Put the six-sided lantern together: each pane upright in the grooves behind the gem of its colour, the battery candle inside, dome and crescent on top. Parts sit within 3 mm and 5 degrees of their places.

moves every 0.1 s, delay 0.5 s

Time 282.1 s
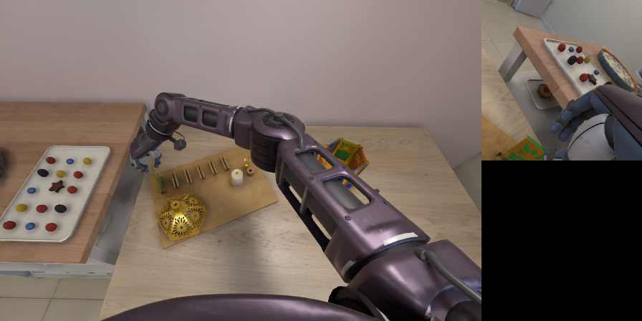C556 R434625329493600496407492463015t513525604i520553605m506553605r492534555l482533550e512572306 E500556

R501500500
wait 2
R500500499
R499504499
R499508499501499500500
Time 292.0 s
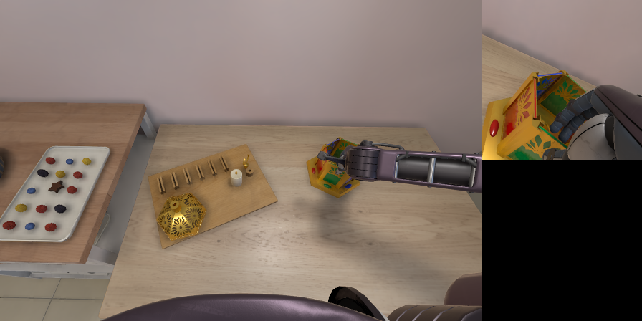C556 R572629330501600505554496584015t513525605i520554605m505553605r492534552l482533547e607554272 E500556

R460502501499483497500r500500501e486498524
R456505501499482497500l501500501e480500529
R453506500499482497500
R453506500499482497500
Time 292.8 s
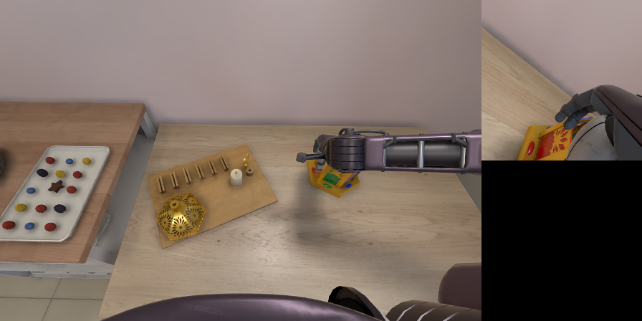C556 R548621331507600504514495599050t513508605i520571605m505571605r492534555l482533549e598550285 E500556

R453506500499482497500e465502522
R455506499500482498500e466501519
R459506500500483498500e470501515
R464507500499484497500
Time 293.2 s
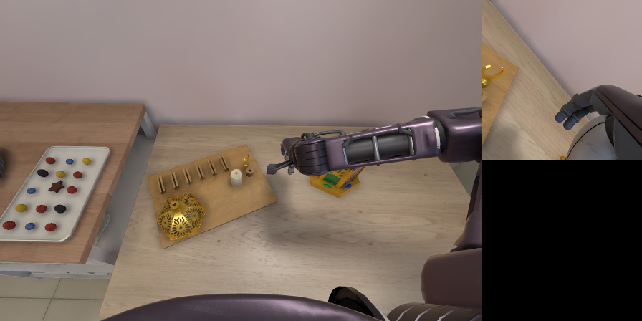C556 R530624332510599504491497600050t513508605i520571605m505571605r492534555l482533550e588551295 E500556

R469507500499485498500
R477509499500489499500
R484509499500494499500
R491506499
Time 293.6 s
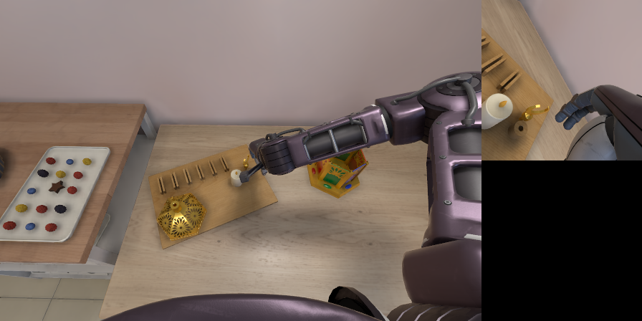C556 R510626332513599506465499593050t513508605i520571605m505571605r492534555l482533550e573552305 E500556

hold
hold
hold
hold
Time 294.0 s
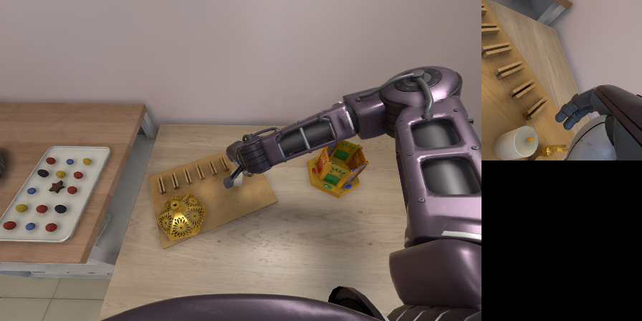C556 R497630333515599508445501584050t513508605i520571605m505571605r492534555l482533550e563554310 E500556

R500506500
R500513500
R500518500
R499520499e496513500
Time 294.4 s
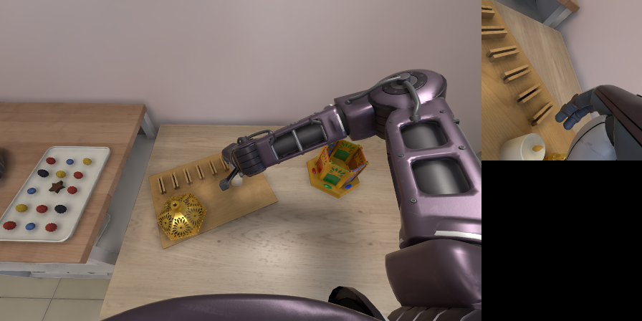C556 R495632333515598508444502583050t513508605i520571605m505571605r492534555l482533550e561555310 E500556

R500519499
R500516499t500505500i500495500m500495500
R499510500
Rt500505500i500495500m500495500
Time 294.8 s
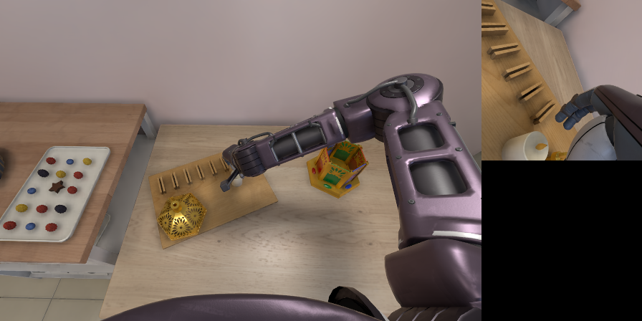C556 R495636333515599508444502583050t513508605i520571605m505571605r492534555l482533550e561559310 E500556

R499500499t500504500i500495500m500495500
Rt500504500i500495500m500495500
Rt500504500i500495500m500495500
R499500500500499500500t500504500i500494500m500494500
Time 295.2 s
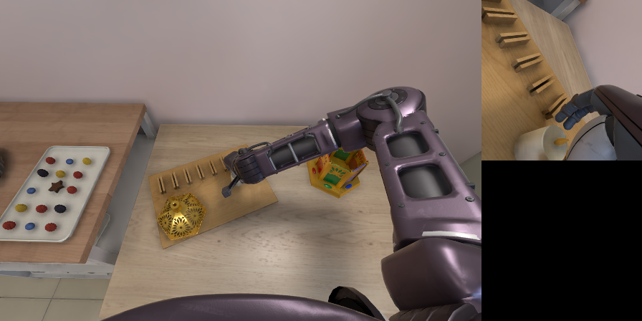C556 R495643333515599508444502583046t513510605i520569605m505569605r492534555l482533550e560563310 E500556

Rt500499500i500494500m500494500
Rt500505499i500498499m500498499
R500499499t501513498i499497499m500497498r500500498l500500499
R500492499t502521495i499495498m500495497l500500498
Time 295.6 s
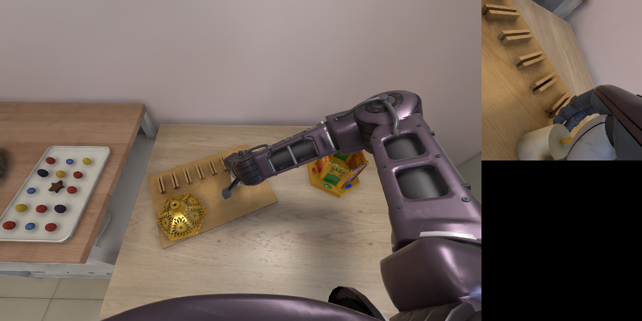C556 R495644333515599508444502583036t513514605i520563605m505563605r492534555l482533550e560563310 E500556

R499484499i499492498m500493497r500500497
R499473499t501518496i499490498m499490497l500500498e502478502
R501464499500501500500i499489498r500500498l501500498
R507457500r500500498
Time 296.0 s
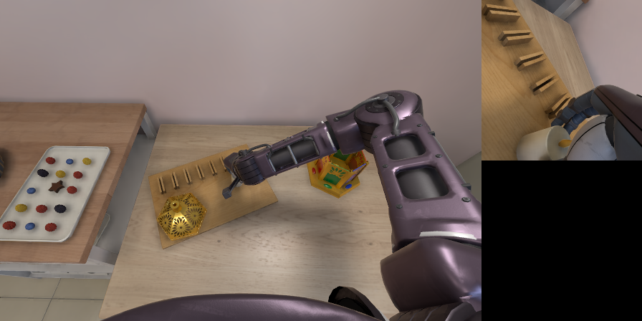C556 R495644333515599508443502582033t513513605i520559606m505559606r492534555l482533550e560563310 E500556

R516455501501502499500r500500498l500500498
R529462503e529468487
R540474504500501500500r500500498l500500498e538475480
R547484505500502500500e541484476
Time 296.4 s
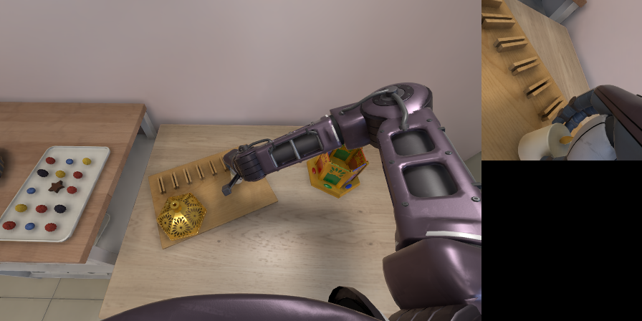C556 R496635333515599508443502582030t513517604i520560605m505560605r492534552l482533547e562555310 E500556

R549492505r500500498l500501498e541491473
R549496506500501500500e542500469
R549497506500501500500e541506466
R550496506500502499500r499501499l500501499e539512463
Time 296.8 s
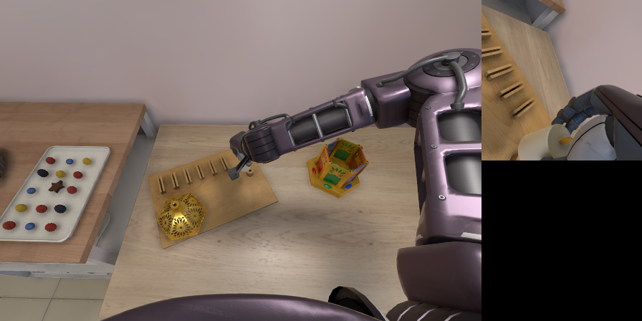C556 R503619334516598509445501584030t513517604i520560605m505559605r492534550l482533545e570544307 E500556

R550496505
R551497505500501499500e530507462
R550496506501501500500e524506464
R550497506501502500500t500519496m500492498r500501499e520507466
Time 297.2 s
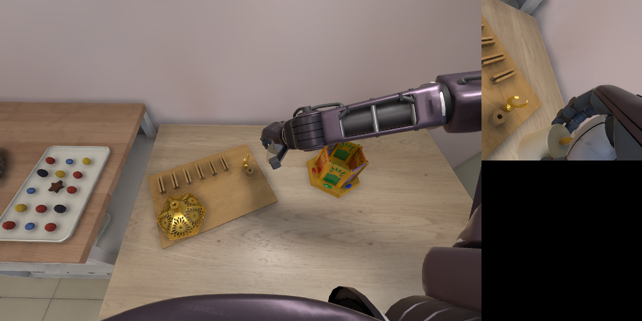C556 R524615336515598509447501585030t513517604i520560605m505559605r492534548l482534543e588540295 E500556

R549496506e515508471
R547497505500502499500
R543499504
R531502503
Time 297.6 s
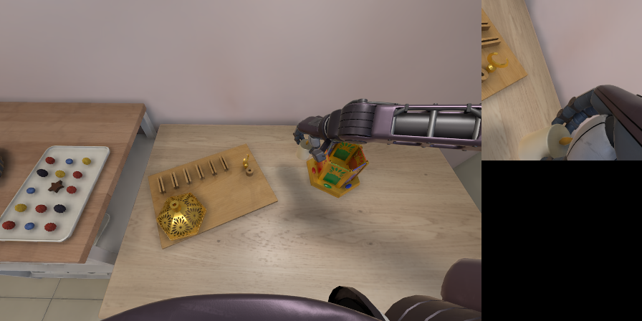C556 R547613339516598508448501586030t513517604i520560605m505559605r491535547l482535542e602544279 E500556

R519503502
R508502501
R501501500
R499500500
